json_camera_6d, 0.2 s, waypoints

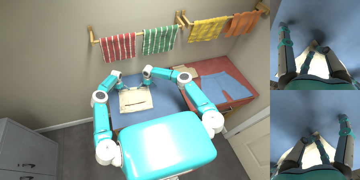R 107 -29 1282, 4 56 83, 17 81 -56, 0, tips 0 -6 125, 79 0 120, 0 7 125, -83 0 119. L -132 7 1272, 5 56 83, -18 -81 56, 0, tips 0 6 124, 85 0 117, 0 -6 124, -80 0 120. Base. Camera 1868, -5 -56 -83
{"right": {"position": [0.107, -0.029, 1.282], "rotation": [0.984, -0.164, 0.062, 0.171, 0.811, -0.559], "gripper": 0.000, "thumb": [0.000, -0.006, 0.125], "index": [0.079, 0.000, 0.120], "middle": [0.000, 0.007, 0.125], "ring": [-0.083, 0.000, 0.119]}, "left": {"position": [-0.132, 0.007, 1.272], "rotation": [-0.983, 0.173, -0.060, -0.176, -0.809, 0.560], "gripper": 0.000, "thumb": [0.000, 0.006, 0.124], "index": [0.085, 0.000, 0.117], "middle": [0.000, -0.006, 0.124], "ring": [-0.080, 0.000, 0.120]}, "base": [0.000, 0.000, 0.000]}

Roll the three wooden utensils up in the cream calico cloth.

{"right": {"position": [0.107, -0.027, 1.284], "rotation": [0.984, -0.165, 0.061, 0.170, 0.811, -0.560], "gripper": 0.000, "thumb": [0.000, 0.016, 0.111], "index": [0.075, 0.000, 0.122], "middle": [0.000, -0.023, 0.104], "ring": [-0.085, 0.000, 0.118]}, "left": {"position": [-0.132, 0.009, 1.274], "rotation": [-0.983, 0.172, -0.060, -0.176, -0.807, 0.564], "gripper": 0.000, "thumb": [0.000, -0.014, 0.111], "index": [0.086, 0.000, 0.117], "middle": [0.000, 0.021, 0.104], "ring": [-0.077, 0.000, 0.122]}, "base": [0.000, 0.000, 0.000]}
